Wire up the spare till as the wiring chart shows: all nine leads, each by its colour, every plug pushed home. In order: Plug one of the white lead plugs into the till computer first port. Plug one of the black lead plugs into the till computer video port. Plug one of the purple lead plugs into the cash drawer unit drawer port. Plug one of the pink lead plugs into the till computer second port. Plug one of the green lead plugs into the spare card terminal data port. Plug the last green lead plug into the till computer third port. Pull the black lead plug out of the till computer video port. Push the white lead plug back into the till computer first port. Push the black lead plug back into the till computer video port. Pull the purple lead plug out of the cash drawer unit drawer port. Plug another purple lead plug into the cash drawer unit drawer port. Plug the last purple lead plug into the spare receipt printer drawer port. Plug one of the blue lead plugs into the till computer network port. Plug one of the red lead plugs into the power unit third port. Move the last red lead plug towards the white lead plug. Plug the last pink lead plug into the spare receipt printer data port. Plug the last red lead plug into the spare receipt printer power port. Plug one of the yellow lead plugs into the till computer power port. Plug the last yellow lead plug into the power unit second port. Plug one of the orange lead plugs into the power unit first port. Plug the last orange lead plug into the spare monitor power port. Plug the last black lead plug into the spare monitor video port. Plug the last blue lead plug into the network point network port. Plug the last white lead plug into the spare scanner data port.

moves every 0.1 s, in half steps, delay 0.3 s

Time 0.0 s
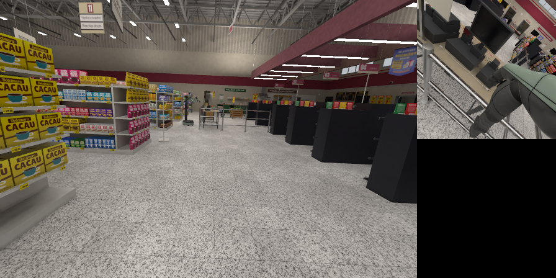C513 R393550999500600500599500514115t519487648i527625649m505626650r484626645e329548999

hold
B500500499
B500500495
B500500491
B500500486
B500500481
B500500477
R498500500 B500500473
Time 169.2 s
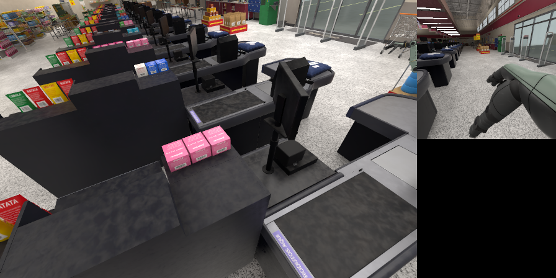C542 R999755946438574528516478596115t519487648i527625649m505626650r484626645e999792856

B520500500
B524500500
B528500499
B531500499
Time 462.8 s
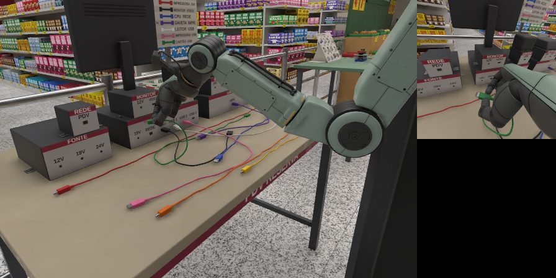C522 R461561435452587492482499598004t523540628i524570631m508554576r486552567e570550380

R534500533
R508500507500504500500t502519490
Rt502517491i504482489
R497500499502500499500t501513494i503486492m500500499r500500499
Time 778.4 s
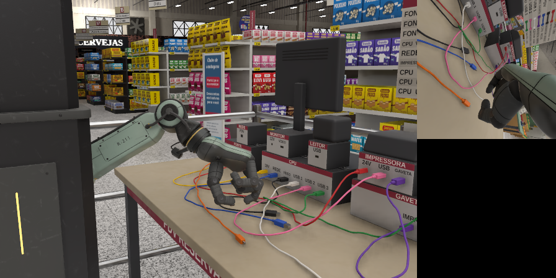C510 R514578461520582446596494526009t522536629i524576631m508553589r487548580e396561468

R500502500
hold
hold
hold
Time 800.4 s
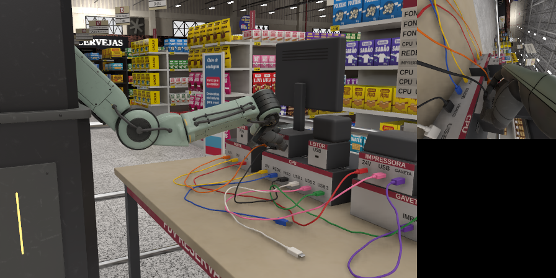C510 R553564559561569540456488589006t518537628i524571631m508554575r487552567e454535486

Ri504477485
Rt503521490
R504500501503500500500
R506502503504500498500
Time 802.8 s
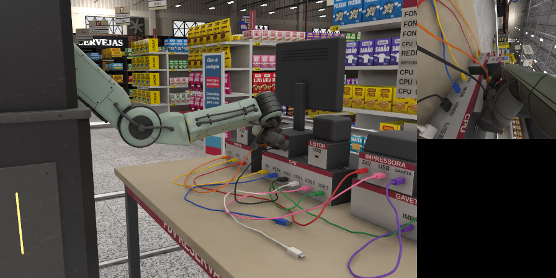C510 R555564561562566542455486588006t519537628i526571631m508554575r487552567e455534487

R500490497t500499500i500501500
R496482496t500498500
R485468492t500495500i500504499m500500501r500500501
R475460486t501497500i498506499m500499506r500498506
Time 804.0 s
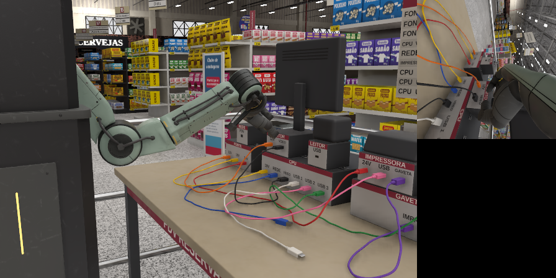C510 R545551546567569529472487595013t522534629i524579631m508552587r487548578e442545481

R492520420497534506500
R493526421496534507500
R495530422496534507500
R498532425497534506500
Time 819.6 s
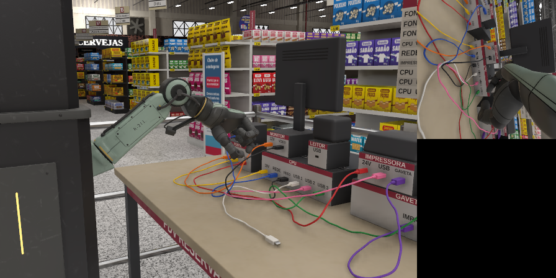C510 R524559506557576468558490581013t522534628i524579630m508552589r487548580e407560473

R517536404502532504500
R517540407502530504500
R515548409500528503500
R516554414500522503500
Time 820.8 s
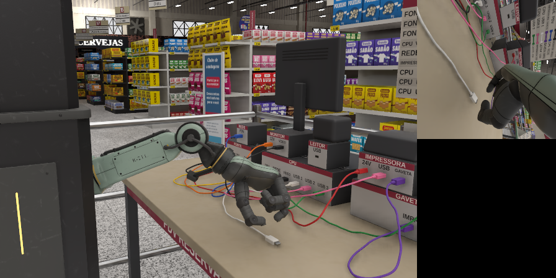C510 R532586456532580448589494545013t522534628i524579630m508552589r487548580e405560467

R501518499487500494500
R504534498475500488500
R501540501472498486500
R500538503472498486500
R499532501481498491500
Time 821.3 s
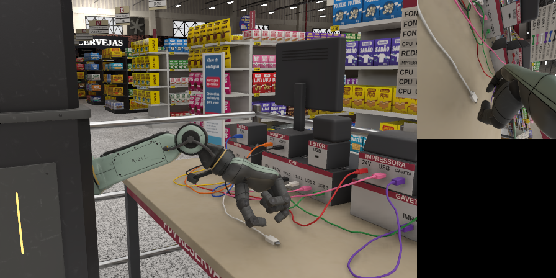C510 R532587455533577445589494546013t522534628i524579630m508552589r487548580e404560467

R499522501
R500512500
hold
Rt502500501
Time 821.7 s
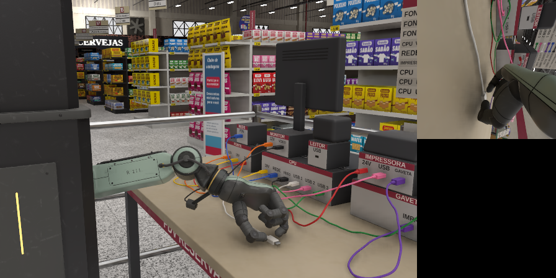C510 R533595455540562433588495547013t522534628i524579630m508552589r487548580e399561468

R500504500500500500500
hold
Rt502501501i500499500
Rt501504501i500495500
R500506500
Ri501495500
Rt502502500i501495500
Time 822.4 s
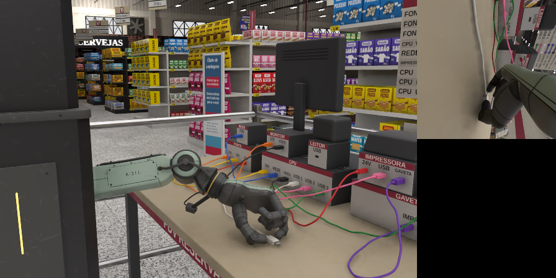C510 R533596455541561432588495548012t521534628i523578630m508552589r487548580e399561468

Ri501495500
Rt501502500i500495500
Rt501498500i500499500
Rt502506497i502493496m500500498r500500498
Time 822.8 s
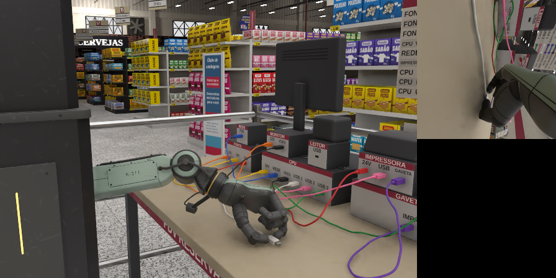C510 R533596455541561433588494548006t521538629i524574631m508552589r487548580e399561468

Rt503514493i503486492m500500496r500500496
Rt503520489i504481488
Rt502518491m500500496r500500496
Rt503520490i504480489m500500496r500500497
Rm500500496r500500497
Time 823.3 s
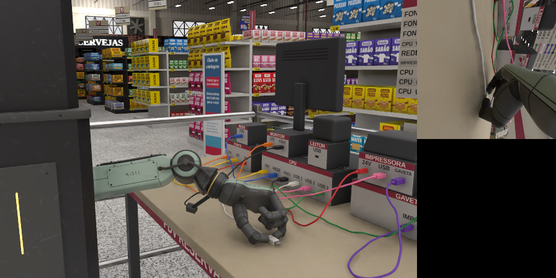C510 R533596455541561433588494548003t522540628i525571630m508552587r487549578e399561468

Rm500500496r500501497
Rm500500496r500501497
hold
R499504499m500500497r500501497
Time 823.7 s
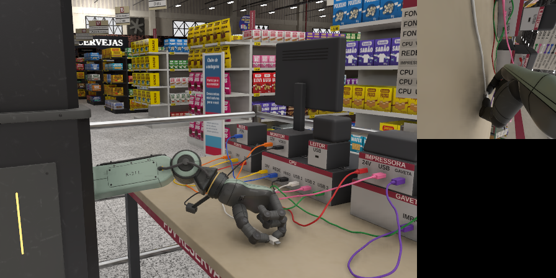C510 R533596455541561433588494548003t522540628i524571630m508552582r487549573e399561468

R499484501
R499460507500498500500m500501498r500501498
R499436518500486500500t503518490i504482489r500501498
R499428531500474500500t502514493i503485492m500501498
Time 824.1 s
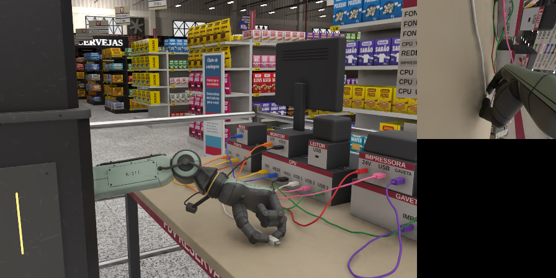C510 R533596455541561433588494548003t522540628i524571630m508552578r487550570e399561468

R498430544500468500500t501510495i502489494m500501498r500501498
R498438555500464500500t502512494i503488493m500501499
R499446564500464500500t502514493i503486492r500501500
R500452568501464499500t502516492i503484490
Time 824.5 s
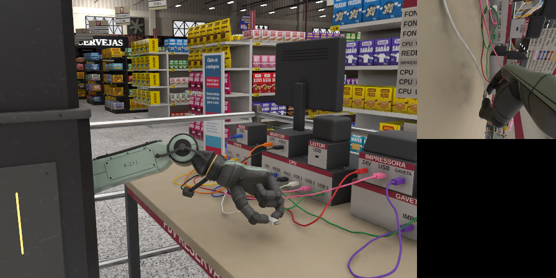C510 R533583460548561437582494557003t522540628i524571631m508554576r487551567e398561468

R499458572501464499500t503518491i503482489
R499462575500464500500t503520490i503480488
R501466576500464500500
R502470578501462499500
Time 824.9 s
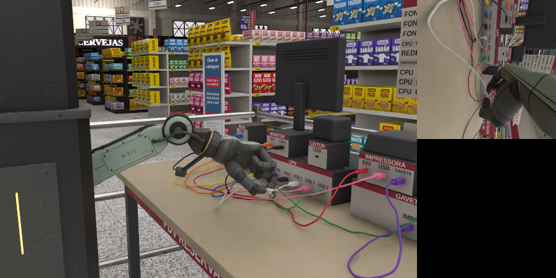C510 R533571474563561452564494577004t522540628i525571631m508554575r487552567e399561468

R501474579501462499500m500500501
R501478579501464501500
R503482581501464501500
R503484581503462500500
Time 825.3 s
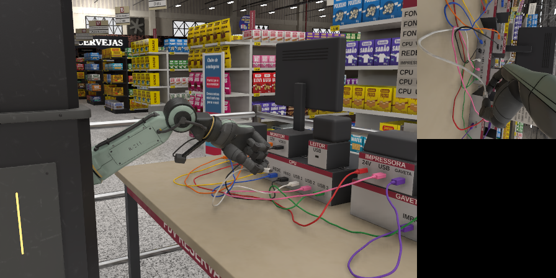C510 R533563492575560471540494591003t522540628i526570631m508554575r487552567e403561469

R503486581503462500500
R502488575501466499500
R501494547500478500500
R501498517
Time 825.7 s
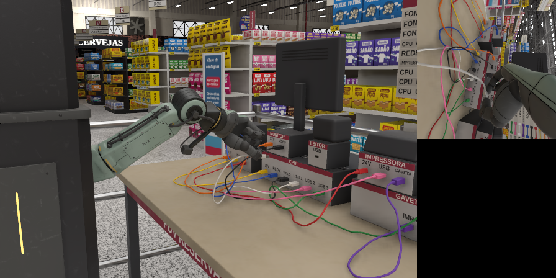C510 R534559511580560493514494599003t522540628i526570631m508554576r487552567e410559471

Rt503518490i502482488
Rt502514493i501485491m500500499
Rt502509496i500489494m500500498r500500499 B498500500
Rt502508496i501491494 B491500501
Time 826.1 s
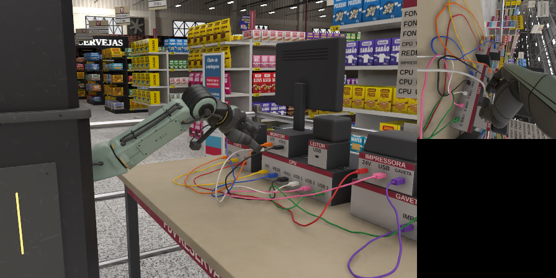C510 R534557522580559506498494600003t522540628i526570631m508554576r487552567e416558472

Ri502491495m500499500 B479500502
Rm500500501r500500501 B469500504
R502500491 B467500504
B476500503
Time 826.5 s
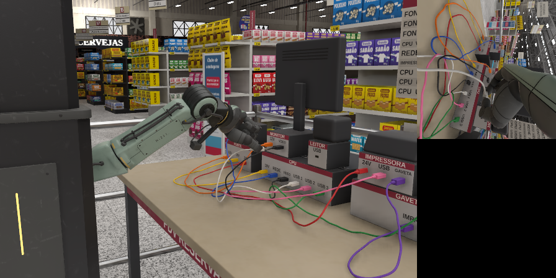C510 R534557521580559506497494600004t522539628i524570631m508554574r487552566e417558471

B490500502
hold
hold
hold
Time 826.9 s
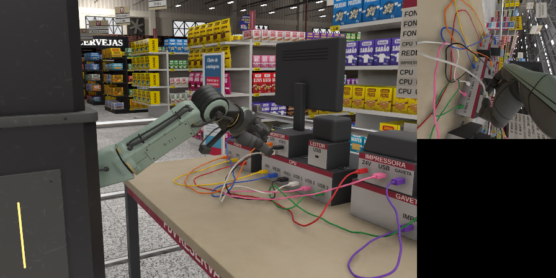C510 R540557509580560507496493600004t522539628i524570631m508554575r487552567e422558460

hold
hold
hold
R502498504500498500500
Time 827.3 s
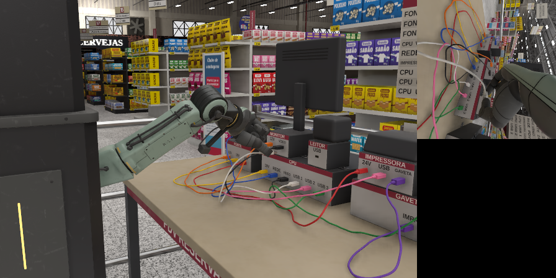C510 R539557511580560507496494600004t522539628i524570631m508554575r487552567e422558460

R526492507500486500500
R553486513500472500500
R566486517500464500500t501510496i502490494
R563490520500464500500t501512495i502488493
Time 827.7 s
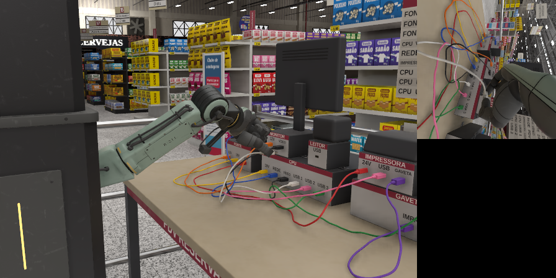C510 R540557511580560508495493600004t522539628i524570631m508554575r487552567e423558460

R560496520501466499500t501514494i502486492
R558502520503468500500t502517492i503483490
R553510519501476501500t502519490i504482488
R548516519500484500500t502520489i504481487
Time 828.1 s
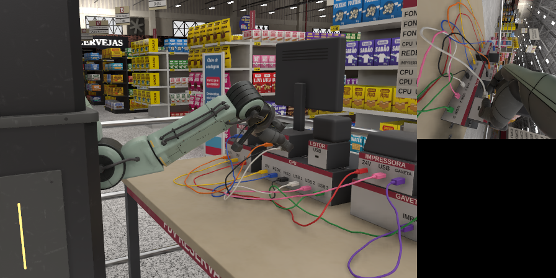C510 R552555515576559527471494596004t522539628i524570630m508554575r487552567e442550460

R529512513500492500500t502521489i502479487
hold
R499500499500500500500t503521490i503480487
R499498499t503516493i502483490r500500499
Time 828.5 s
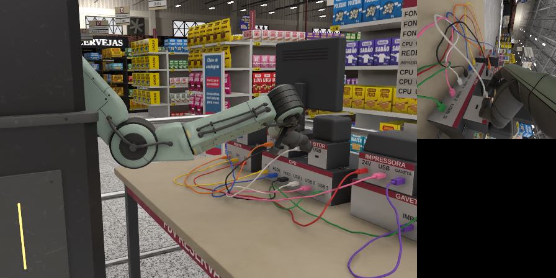C510 R564557520569559542453493588004t522540628i525570631m508554575r487552567e458539461

R500500500t502512495i501487493m500500498
R504510501500502503500t502510496i501489494m500500499
R509522502500502506500
R510524504502502507500m500500501r500500501
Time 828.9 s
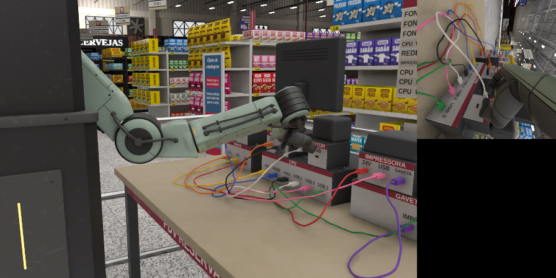C510 R565557521569559543452492588003t522540628i526570631m508554575r487552567e460538461

R510520504502502507500
R512514505
R513508506500502503500
R512504505
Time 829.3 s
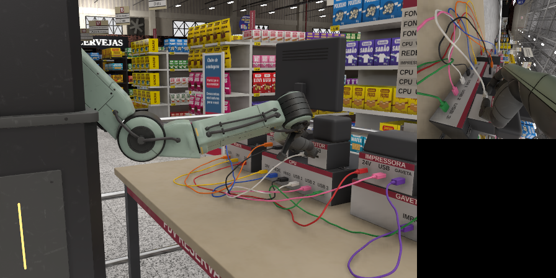C510 R567561522567561542454490588004t522540629i525570631m508554574r487552566e461536462

R510502504500500500500
R507500504
R507498504
R507498504
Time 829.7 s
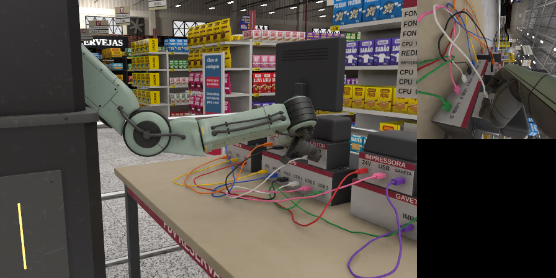C510 R570563523566563542455488589004t522540629i525570631m508554575r487552567e464534462

R506500503
R504500501m500500501
Rt502513494i502486492
Rt502516493i502484491
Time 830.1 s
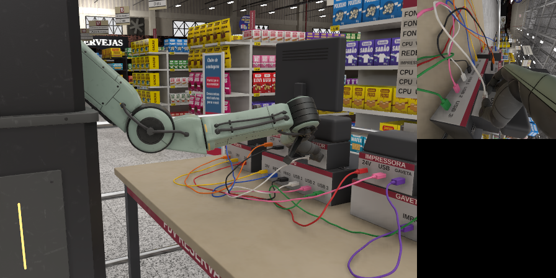C510 R571563524566562542455488588004t522540629i525570631m508554575r487552567e466532463

Rt502518492i502483489
Rt502521490i502480487
R503502503497500497500t503522489i503479486
R504502504497500494500
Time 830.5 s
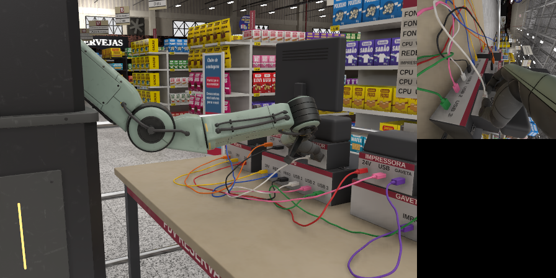C510 R572563524566562542455489588004t522540628i526570631m508554576r487552567e466532463

R506502503497500494500
R507502504495498493500
hold
R509500505499500499500
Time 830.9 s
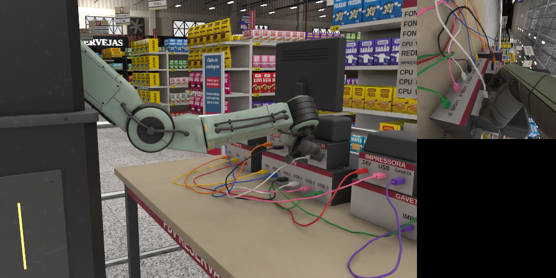C510 R572563524567562541455491589004t522540629i525570631m508554576r487552567e466532463

R510500504
R512500505
hold
R512502505
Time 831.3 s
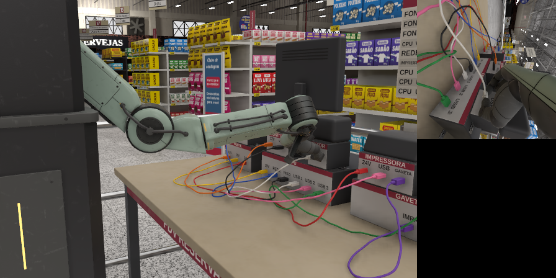C510 R572564524569560540454494588004t523539629i525570631m508554576r487552567e465532463

R513502506
R515502508
R516502506
R517502508
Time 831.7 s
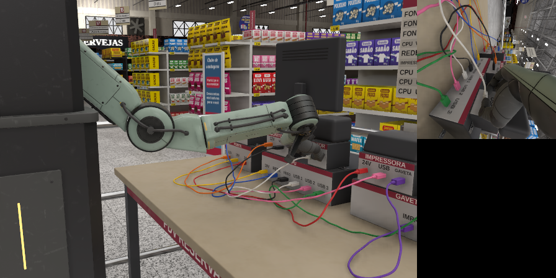C510 R572563524569561540454494588004t523539629i525570631m508554576r487552567e466532464

hold
R517502508
R513502506
hold
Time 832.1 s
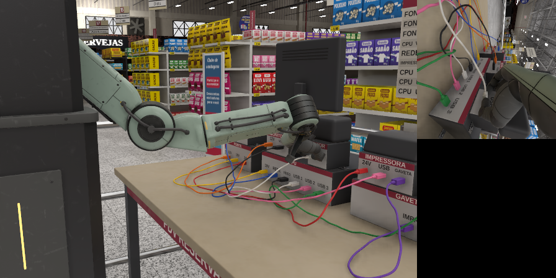C510 R573563524569560540454494588004t523539628i525570631m508554576r487552567e466531464

R515502508
hold
hold
R507502504t501514494i502487493
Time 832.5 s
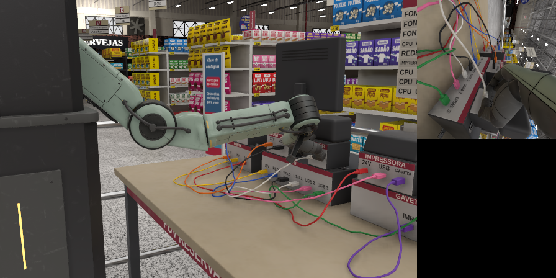C510 R574563525569561540454494588004t523539628i525570630m508554576r487552567e467531464

R504502501t500502499i500497499
R503500500t500499500i500501500
R503498500
R500490500t500499500i500501500
R494482497t500499500i500501500
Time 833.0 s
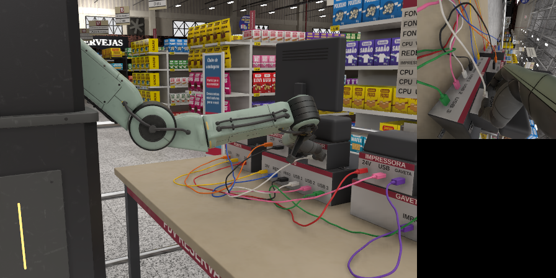C510 R573564525569560540454494588005t523539628i524570630m508554576r487552567e466531464

R485470492t500496500i500504500
R472460486499500501500i499506500m500499506r500498505
R452452475496500507500t499498500m500498509r500498506
R432452465494500513500t499500500m500498509r500499506
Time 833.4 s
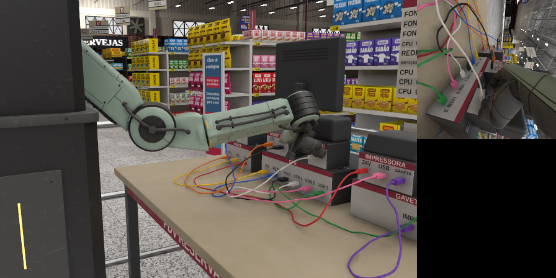C510 R573561524569560540454494588007t523537628i525572631m508554576r487552567e466532464

R417460460492500517500m500500507r500499506
R410468456491500519500m500500505r500499506
R409474455491498519500r500498505
R409480455491498519500
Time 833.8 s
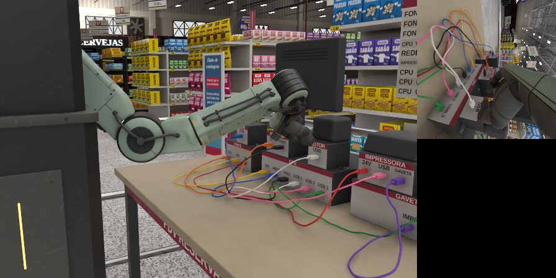C510 R560550518565566538454494589011t522535629i524577631m508552585r487550573e461537462

R409484455492498520500
R411488455492500520500
R423492460492500517500
R438494470492498515500
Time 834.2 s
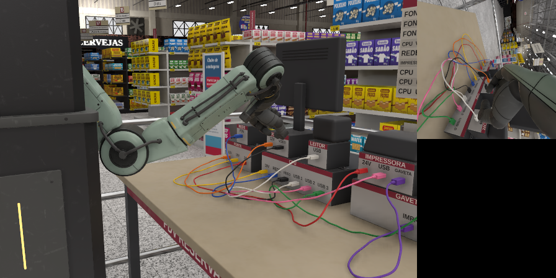C510 R540545508556576533455494589011t522535628i524577631m508552589r487548579e453543458

R464496483m500500501
R488500495
R499502499
hold
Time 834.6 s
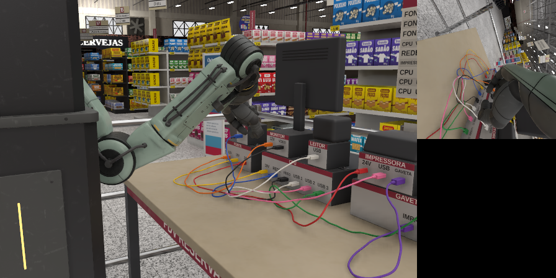C510 R525543500548583529456494589011t522535628i524577631m508552589r487548579e447547455

hold
R500500500
R499500501
hold
R499500501
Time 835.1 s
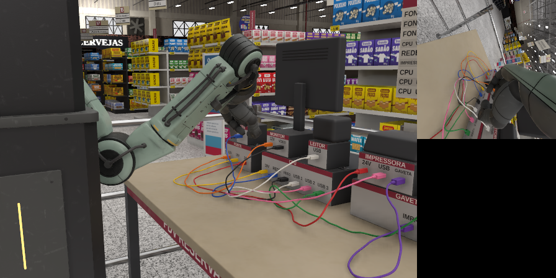C510 R523544499547584529455494589011t522535628i524577631m508552590r487548579e446547455

hold
hold
hold
hold
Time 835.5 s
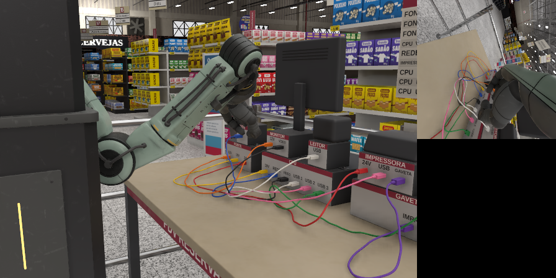C510 R523544499546584529455494589011t522535628i524577631m508552590r487548579e446547455

hold
hold
hold
hold
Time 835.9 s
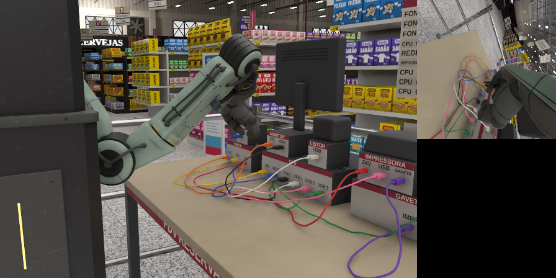C510 R523544499546584529455494589011t522535628i524577631m508552590r487548579e446547455

hold
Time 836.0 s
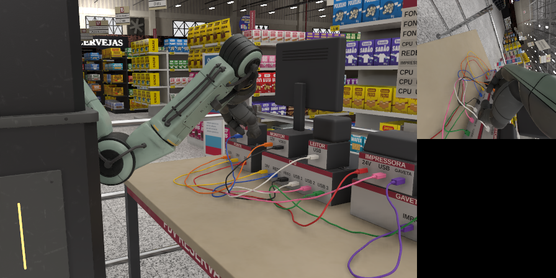C510 R523544499546584529455494589011t522535628i524577631m508552590r487548579e446547455

hold
hold
hold
hold
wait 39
done
